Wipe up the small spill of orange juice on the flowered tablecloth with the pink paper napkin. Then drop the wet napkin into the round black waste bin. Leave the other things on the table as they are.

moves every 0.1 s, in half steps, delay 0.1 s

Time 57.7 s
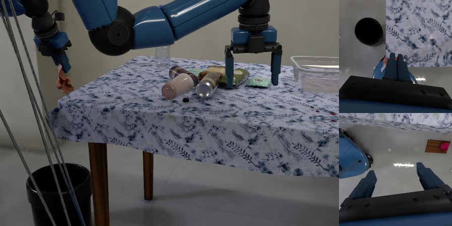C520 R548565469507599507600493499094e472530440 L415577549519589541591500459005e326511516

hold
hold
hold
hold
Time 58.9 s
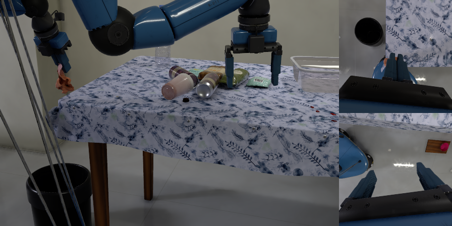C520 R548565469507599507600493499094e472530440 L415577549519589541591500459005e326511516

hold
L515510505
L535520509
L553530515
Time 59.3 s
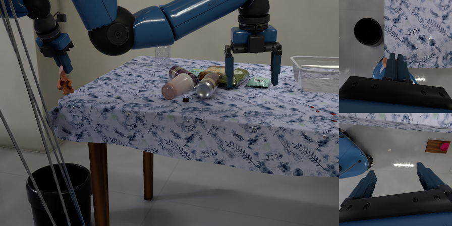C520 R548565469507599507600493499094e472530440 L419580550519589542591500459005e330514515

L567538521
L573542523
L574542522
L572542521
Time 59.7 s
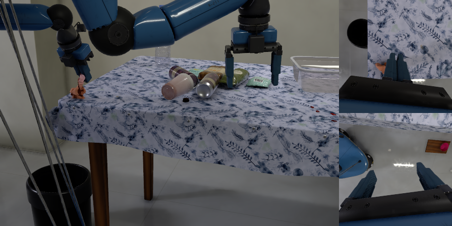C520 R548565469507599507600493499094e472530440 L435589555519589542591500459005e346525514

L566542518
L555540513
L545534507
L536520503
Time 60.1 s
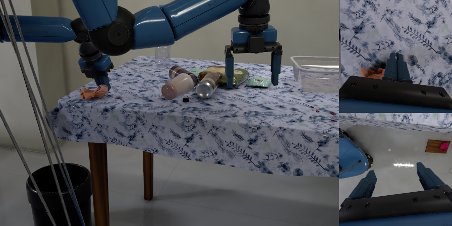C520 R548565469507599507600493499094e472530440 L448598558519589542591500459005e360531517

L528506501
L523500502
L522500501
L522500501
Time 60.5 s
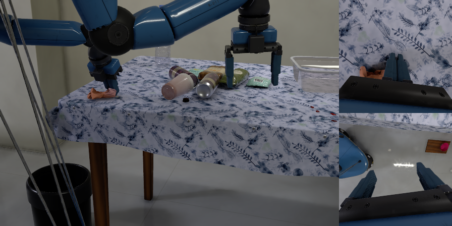C520 R548565469507599507600493499094e472530440 L453599558519589542591500459005e365533518

L522500501
L522498501
L521498503
L523500503
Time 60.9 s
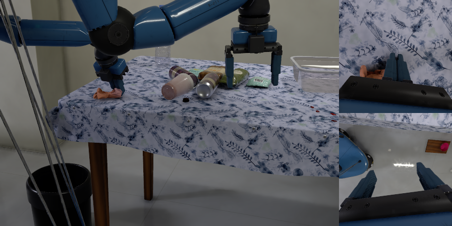C520 R548565469507599507600493499094e472530440 L458599559519589542591500459005e369534519

L519500502
L506498501
L492500499
L481500498
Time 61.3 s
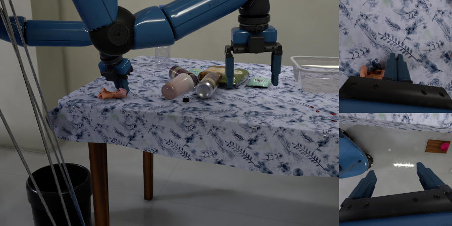C520 R548565469507599507600493499094e472530440 L460599559519589541591500459005e371534520

L478498499
L477500498
L477500498
L478500499
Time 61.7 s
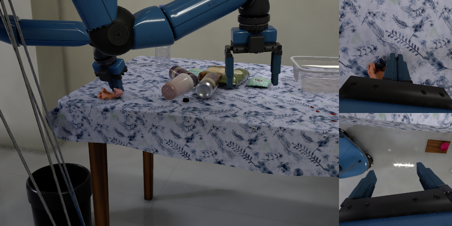C520 R548565469507599507600493499094e472530440 L455599559519589541591500459005e366533518

L478500499
L477500498
L477500498
L478500499
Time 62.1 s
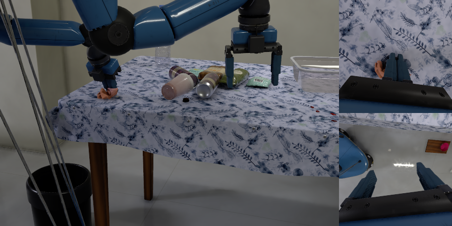C520 R548565469507599507600493499094e472530440 L450599558519589541591500459005e362532517

L478500499
L477500498
L477496498
L470484500
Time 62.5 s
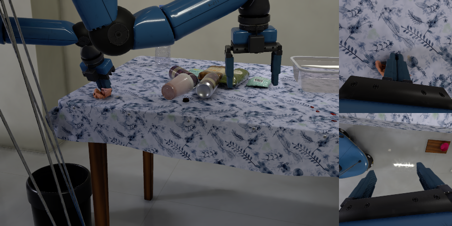C520 R548565469507599507600493499094e472530440 L446599558519589541591500459005e359531516

L462470501
L455452504
L450438509
L443432510
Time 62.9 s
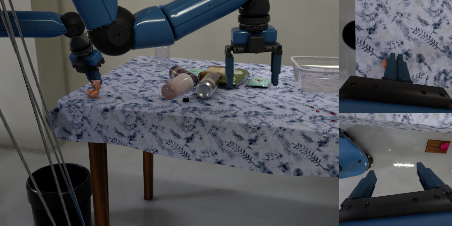C520 R548565469507599507600493499094e472530440 L435588559519589541591500458005e349526510

L441434511
L449448510
L465464509
L482482505
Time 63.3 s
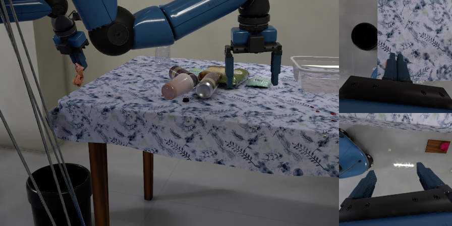C520 R548565469507599507600493499094e472530440 L425577561519589541591500459005e344521500

hold
hold
hold
hold
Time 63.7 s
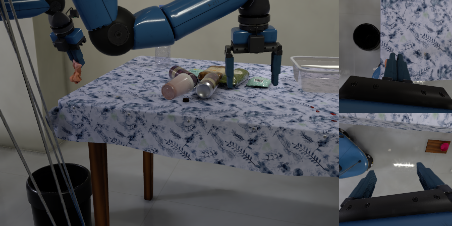C520 R548565469507599507600493499094e472530440 L424576562519589541591500459005e344520497

hold
hold
hold
hold
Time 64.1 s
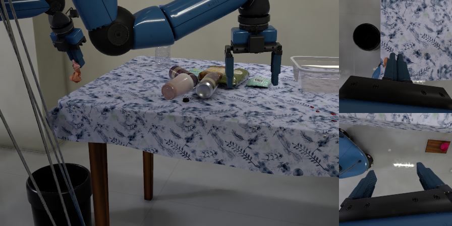C520 R548565469507599507600493499094e472530440 L424576561519589541591500459005e344520497

hold
hold
hold
hold
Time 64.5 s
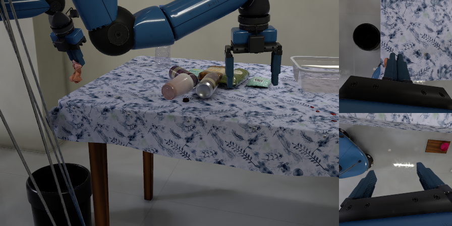C520 R548565469507599507600493499094e472530440 L424576561519589541591500459005e344520497

hold
hold
hold
hold
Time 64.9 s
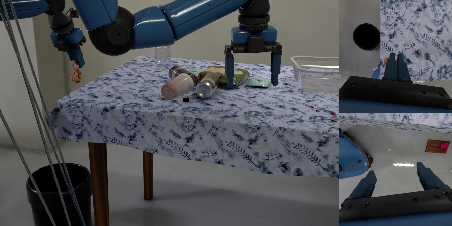C520 R548565469507599507600493499094e472530440 L424576561519589541591500459005e344520497

hold
hold
hold
hold
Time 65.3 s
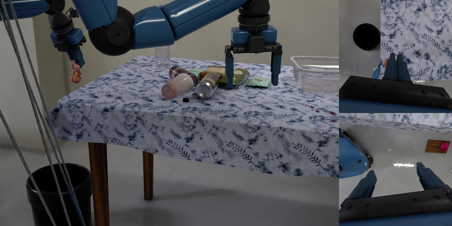C520 R548565469507599507600493499094e472530440 L424576561519589541591500459005e344520497

hold
hold
hold
hold
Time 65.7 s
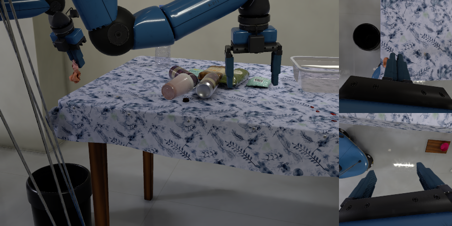C520 R548565469507599507600493499094e472530440 L424576561519589541591500459005e344520497

hold
hold
hold
hold
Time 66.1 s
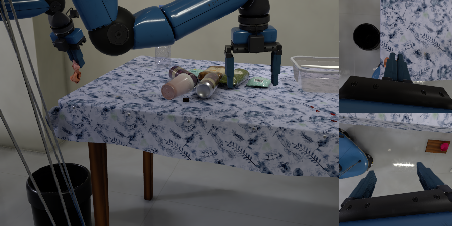C520 R548565469507599507600493499094e472530440 L424576561519589541591500459005e344520497

hold
hold
hold
L500498500
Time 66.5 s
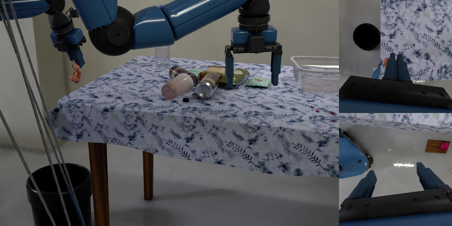C520 R548565469507599507600493499094e472530440 L424576561519589541591500459005e344520497

hold
hold
hold
hold
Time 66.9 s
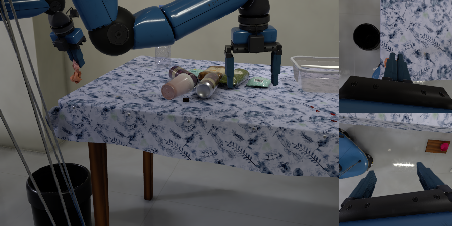C520 R548565469507599507600493499094e472530440 L424576561519589541591500459005e344520497

hold
hold
hold
hold
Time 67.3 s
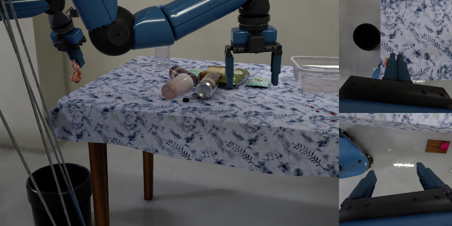C520 R548565469507599507600493499094e472530440 L424576561519589541591500459005e344520497

hold
hold
hold
hold
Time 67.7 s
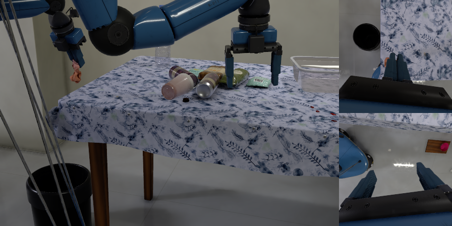C520 R548565469507599507600493499094e472530440 L424576561519589541591500459005e344520497

hold
hold
hold
hold
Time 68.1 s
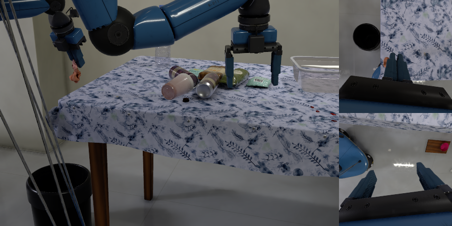C520 R548565469507599507600493499094e472530440 L424576561519589541591500459005e344520497

hold
hold
hold
hold
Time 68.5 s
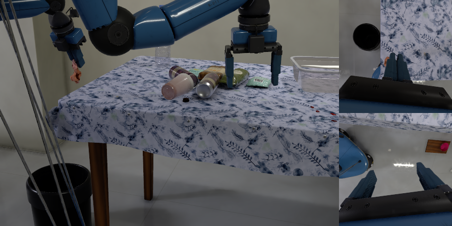C520 R548565469507599507600493499094e472530440 L424576561519589541591500459005e344520497

hold
hold
hold
hold
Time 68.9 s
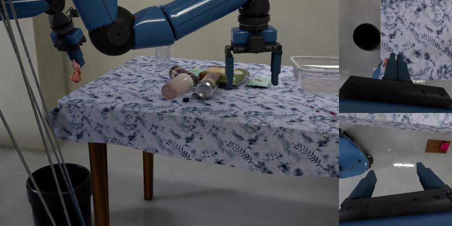C520 R548565469507599507600493499094e472530440 L424576561519589541591500459005e344520497

hold
hold
hold
hold
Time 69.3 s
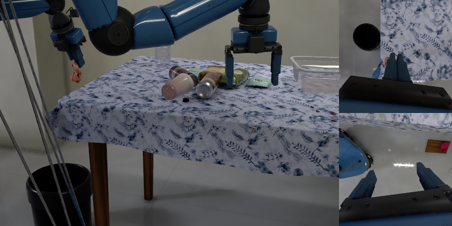C520 R548565469507599507600493499094e472530440 L424576561519589541591500459005e344520497

hold
hold
hold
hold
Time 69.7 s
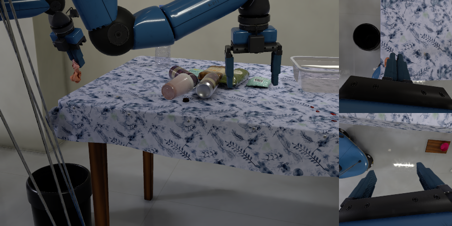C520 R548565469507599507600493499094e472530440 L424576561519589541591500459005e344520497

hold
hold
hold
hold
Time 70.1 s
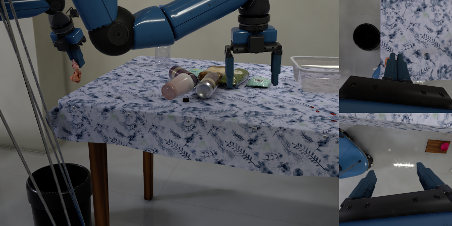C520 R548565469507599507600493499094e472530440 L424576561519589541591500459005e344520497

hold
hold
hold
hold
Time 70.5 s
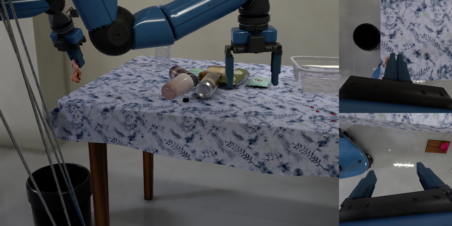C520 R548565469507599507600493499094e472530440 L424576561519589541591500459005e344520497

hold
hold
hold
hold
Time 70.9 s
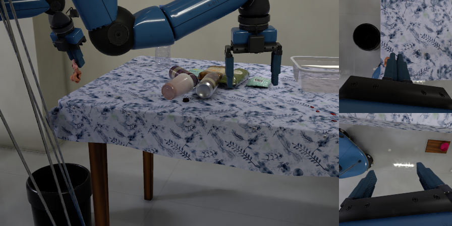C520 R548565469507599507600493499094e472530440 L424576561519589541591500459005e344520497

hold
hold
hold
hold
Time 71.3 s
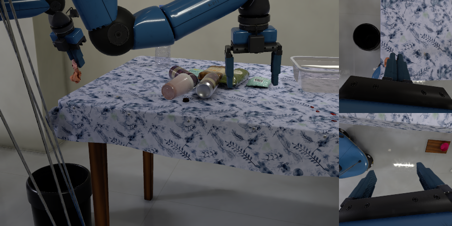C520 R548565469507599507600493499094e472530440 L424576561519589541591500459005e344520497

hold
hold
hold
hold
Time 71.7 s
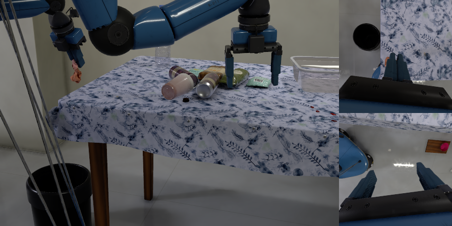C520 R548565469507599507600493499094e472530440 L424576561519589541591500459005e344520497

hold
hold
L518506499
L538514497
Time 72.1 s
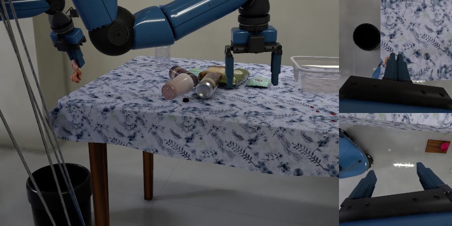C520 R548565469507599507600493499094e472530440 L424576561519589541591500459005e344520497

L563522497
L583528495
L594532496
L595534494
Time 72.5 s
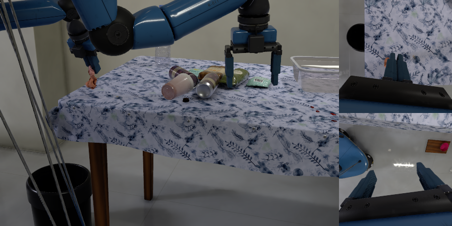C520 R548565469507599507600493499094e472530440 L440582561519589542591500459005e350527510

L578540493
L556546492
L536546492
L524542491
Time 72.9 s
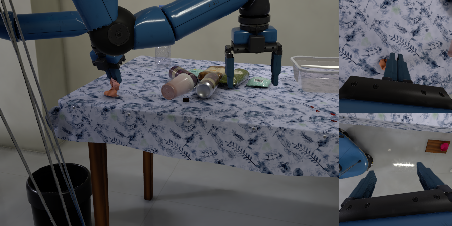C520 R548565469507599507600493499094e472530440 L456593559519589542591500459005e367533519

L519530491
L522516490
L522506490
L518500493
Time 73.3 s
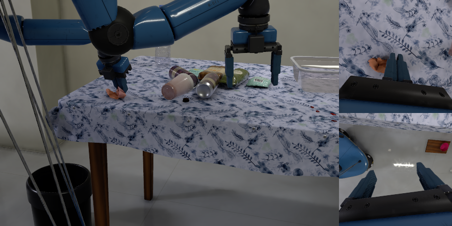C520 R548565469507599507600493499094e472530440 L461597557519589542591500459005e371534520

L515500496
L512500499
L505500509
L495500515
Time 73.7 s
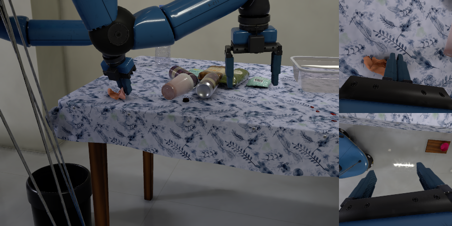C520 R548565469507599507600493499094e472530440 L463597557519589541591500459005e374535521

L489500515
L485498513
L484498511
L483500508
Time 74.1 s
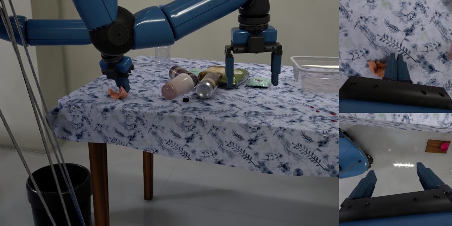C520 R548565469507599507600493499094e472530440 L461597560519589541591500459005e372534520

L482500507
L480500506
L481500505
L481498505
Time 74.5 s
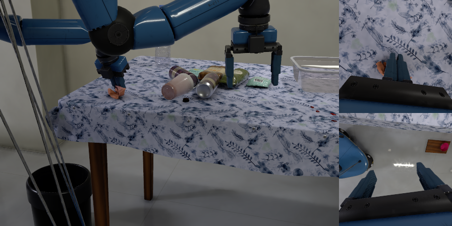C520 R548565469507599507600493499094e472530440 L456597561519589541591500459005e368534518

L481498505
L481500505
L481500505
L480498506
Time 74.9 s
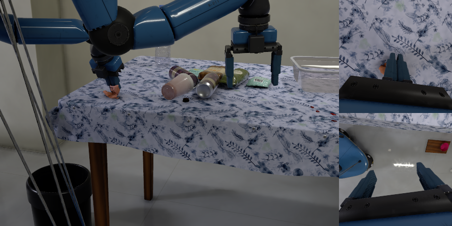C520 R548565469507599507600493499094e472530440 L452597562519589541591500458005e365533516

L472486509
L466470513
L460452517
L455440522
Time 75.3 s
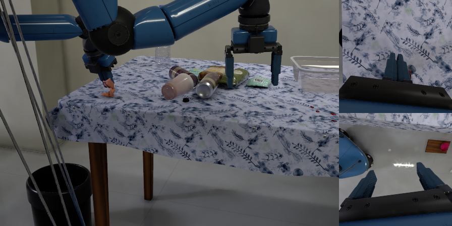C520 R548565469507599507600493499094e472530440 L445591565519589541591500458005e360531511

L448436529
L444440532
L455452528
L469468521
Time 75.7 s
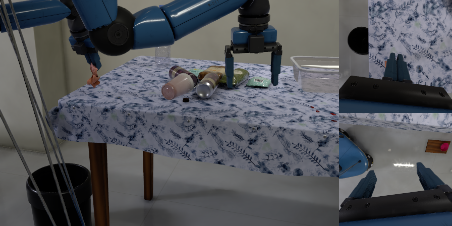C520 R548565469507599507600493499094e472530440 L434578572519589541591499458005e357528501

L484486511
L495496502
hold
hold
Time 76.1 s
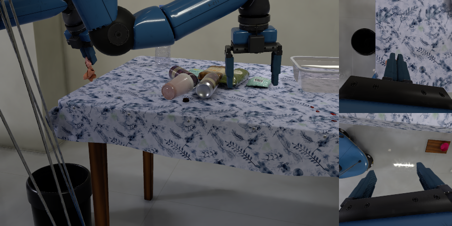C520 R548565469507599507600493499094e472530440 L432576573519589541591500459005e358527499

hold
hold
hold
hold
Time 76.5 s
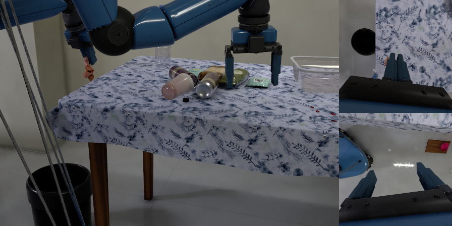C520 R548565469507599507600493499094e472530440 L432576573519589541591500459005e358527499

hold
hold
hold
hold
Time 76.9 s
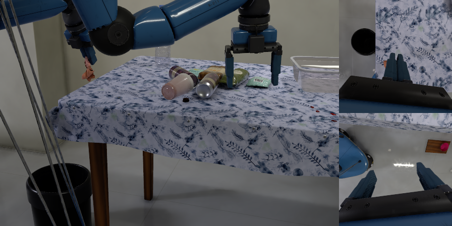C520 R548565469507599507600493499094e472530440 L432576573519589541591500459005e358527499

hold
hold
L498498519500496500500
L496494540503490499500
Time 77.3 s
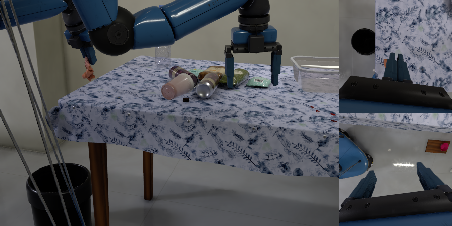C520 R548565469507599507600493499094e472530440 L432576575518589542592500460005e359528499

L494490563504482500500
L493488584504474500500
L489488598504472500500
L483492602507470499500
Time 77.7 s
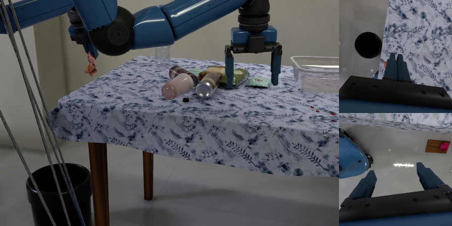C520 R548565469507599507600493499094e472530440 L430574589513588546596500473005e368531501

L470504598507470499500
L458518591506472501500
L446532579504476500500
L438546567504478500500
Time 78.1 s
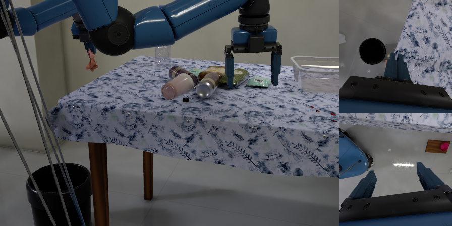C520 R548565469507599507600493499094e472530440 L423576610503586551600500495005e380535510

L433554558504480502500
L432558551504482502500
L429560547502484501500
L430564544502484501500
